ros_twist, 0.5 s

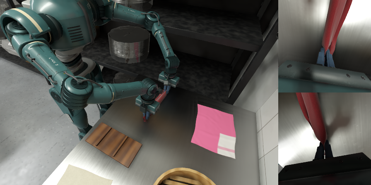R 493 -77 877, 1 0 -100, 98 -18 1, 5. L 531 157 877, 1 1 -100, -98 17 0, 4. Base. Camera 646 -554 1522, -28 67 -69, 91 41 3

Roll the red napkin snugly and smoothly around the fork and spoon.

right_twist: {linear: {x: 0.000, y: 0.000, z: 0.002}, angular: {x: -0.01, y: 0.01, z: 0.00}}
right_gripper: {position: 0.045}
left_twist: {linear: {x: 0.000, y: 0.001, z: 0.004}, angular: {x: 0.00, y: 0.00, z: 0.00}}
left_gripper: {position: 0.044}
cmd_vel: {linear: {x: 0.000, y: 0.000}, angular: {z: 0.000}}
